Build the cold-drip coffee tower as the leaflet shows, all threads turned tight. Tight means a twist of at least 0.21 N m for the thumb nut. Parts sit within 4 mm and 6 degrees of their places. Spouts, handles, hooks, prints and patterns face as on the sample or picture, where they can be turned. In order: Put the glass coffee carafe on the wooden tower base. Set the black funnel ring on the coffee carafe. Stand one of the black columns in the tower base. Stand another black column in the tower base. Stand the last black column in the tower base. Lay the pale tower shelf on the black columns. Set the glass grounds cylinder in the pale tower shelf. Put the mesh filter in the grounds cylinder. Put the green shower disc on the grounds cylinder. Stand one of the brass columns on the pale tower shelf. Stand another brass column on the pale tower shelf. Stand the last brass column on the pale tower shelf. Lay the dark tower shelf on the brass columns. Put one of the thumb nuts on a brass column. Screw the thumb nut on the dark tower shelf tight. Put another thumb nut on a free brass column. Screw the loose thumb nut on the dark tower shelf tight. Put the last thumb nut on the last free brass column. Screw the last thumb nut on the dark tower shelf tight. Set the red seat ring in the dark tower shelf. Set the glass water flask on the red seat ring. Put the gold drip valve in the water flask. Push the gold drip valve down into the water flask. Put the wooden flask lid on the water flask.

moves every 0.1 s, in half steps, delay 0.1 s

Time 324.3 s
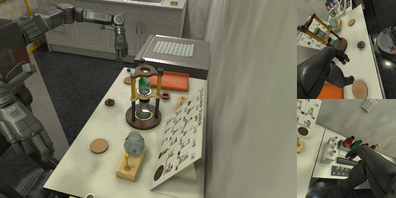C537 R433614341501600500583499444070t516505624i521590625m504589625r490540566l479539560e366593297 L463652543500600500485500599044t515483624i524424625m506424626r490460566l478461560e388594563

hold
L502504505500494500500
L503512516500486500500
L504522529500476500500
L508528537500468500500
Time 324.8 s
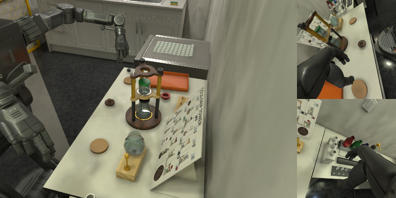C537 R434615341500600500583500444070t516505624i521590625m504589625r490540566l479539560e366593297 L464654545500600500478500598044t515483624i524424625m506424626r490460566l478461560e387594564

L510532542500462500500
L511532540500462500500
L509532540500462500500
L510530538503460499500
L510528538503460499500
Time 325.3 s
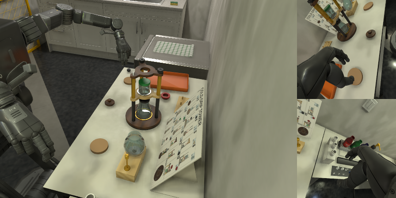C537 R434615341500600500583500444070t516505624i521590625m504589625r490540566l479539560e366593297 L467663556499600499447500585044t515483624i524424625m506424626r490460566l478461560e384596564

L509528540500462500500
L510530542500462500500e504494501
L511534545500460500500e506490500
L513538552501462498500e518490498
L515540559501462498500e529492496
